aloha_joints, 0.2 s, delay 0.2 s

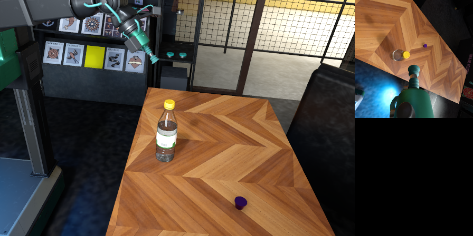R joints -78 103 105 116 0 -62 115, 213 792 334, 13 64 -76, 55 59 59, 40. Torso joints 584. Camera 963 855 625, -85 2 -53, -4 99 9
[-1.367, 1.805, 0.105, 0.116, -0.002, -1.090, 2.007, 1.00, 0.584]

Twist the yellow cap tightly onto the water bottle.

[-1.365, 1.799, 0.090, 0.101, 0.007, -0.959, 2.005, 1.00, 0.584]
